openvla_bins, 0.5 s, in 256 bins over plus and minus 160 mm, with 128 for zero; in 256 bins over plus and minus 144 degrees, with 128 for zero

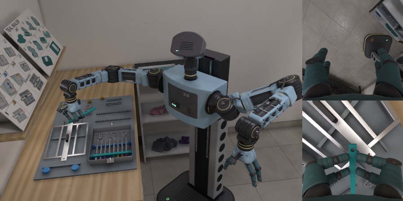R -426 118 1646, 3 86 50, -78 -30 56, 9, tips 19 -12 108, 19 13 108, -19 13 108, -19 -12 108. L 361 287 1168, 7 85 52, -68 -34 65, 112, tips 19 66 131, 19 -66 131, -19 -66 131, -19 66 131. Base. Camera 980, -6 -86 -51

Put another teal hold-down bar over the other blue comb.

198 144 89 126 96 109 0 128 128 128 128 128 128 128 128 128 128 128 128 128 128 128 128 128 128 255 128 128 128 128 128 128 128 128 128 128 128 128 128 128 128
